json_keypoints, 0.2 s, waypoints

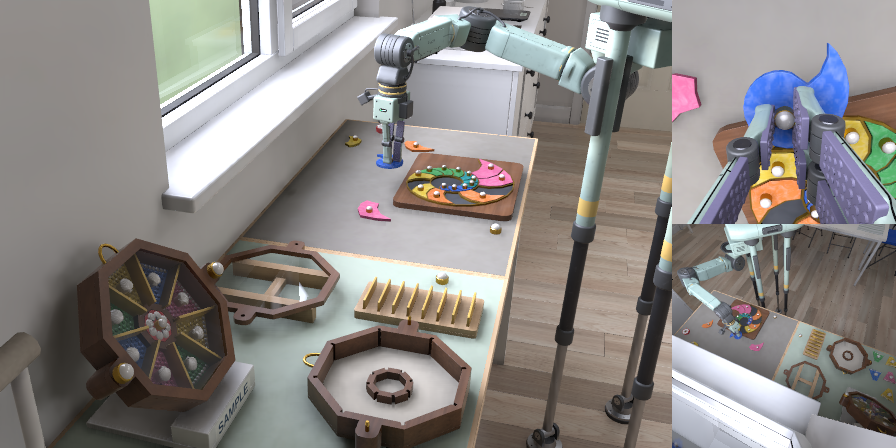R 373 522 91, 0 1 -100, 51 -86 0, 12. Base. Camera -1047 1415 756, 79 -42 -45, -47 -88 0
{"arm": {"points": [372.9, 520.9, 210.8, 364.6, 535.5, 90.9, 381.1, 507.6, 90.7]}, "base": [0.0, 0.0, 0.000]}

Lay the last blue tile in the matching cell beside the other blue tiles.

{"arm": {"points": [363.4, 500.5, 211.8, 356.3, 507.3, 91.8, 371.7, 493.7, 91.8]}, "base": [0.0, 0.1, 0.000]}
